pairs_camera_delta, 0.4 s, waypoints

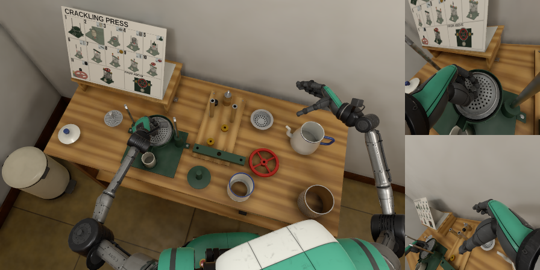R 336 -126 1011, -90 6 44, 13 -91 39, 96, tips 15 -12 123, 21 106 124, 4 106 125, -13 107 122, -28 104 102. L -194 -21 1210, 30 22 93, 47 81 -35, 0, tips 13 -37 123, 28 -51 123, 6 -44 68, -10 -40 60, -21 -40 54. Base. Camera 1202, 0 -40 -92

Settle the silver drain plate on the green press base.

R: position x=+0 y=+0 z=+0 | L: position x=-2 y=-5 z=-11 rotation rx=+0.1 ry=-0.2 rz=+0.0 thumb thumb_x=+5 thumb_y=-20 thumb_z=-7 index index_x=-8 index_y=+12 index_z=-5 middle middle_x=+0 middle_y=+0 middle_z=-4 ring ring_x=+0 ring_y=-1 ring_z=-3 little little_x=+0 little_y=-1 little_z=-3 | base forward=+0 left=+0 turn_left=+0.0
